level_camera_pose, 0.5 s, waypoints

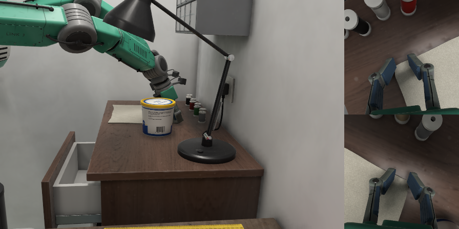R 34 319 1133, 43 89 15, 34 0 -94, 25. L 7 318 1360, 45 89 -2, -6 0 -100, 25. Camera 1186, 1 26 97, 100 -4 0
R509580533543589515534500406025 L502580590545589498494500400025

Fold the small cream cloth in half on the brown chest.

R508580535542589515534500406007 L502580589545589497494500400007
